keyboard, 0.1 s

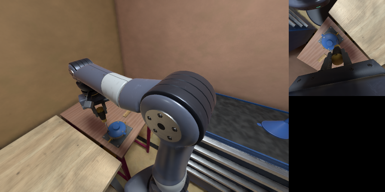R -211 378 328, 0 100 1, -86 0 -52, 31. Base. Camera 612, 0 64 77, 100 0 0

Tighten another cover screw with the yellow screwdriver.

> d1 f1 e6 x9
